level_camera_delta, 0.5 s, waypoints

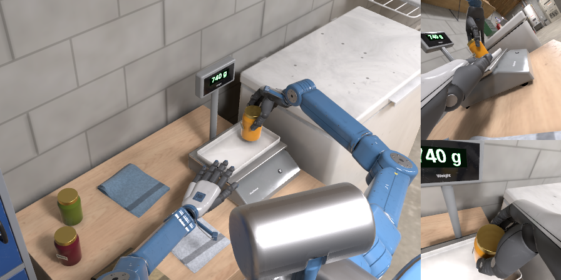R 204 1271 1550, -45 89 -4, -8 0 100, 71, tips 22 20 177, 30 112 178, 5 113 178, -18 106 173, -39 108 155. L 66 1453 1272, 24 84 49, -35 54 -76, 42, tips 79 -147 106, 38 -203 138, 6 -218 145, -25 -206 139, -56 -171 125. Camera 1490, 2 67 74, 100 -3 0

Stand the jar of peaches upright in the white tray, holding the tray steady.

R500513501500500500485t503528496i499484498m500490498r500500500l500500500 L501503498498500500499t500500500i500500500m500500500r499504502l499497495
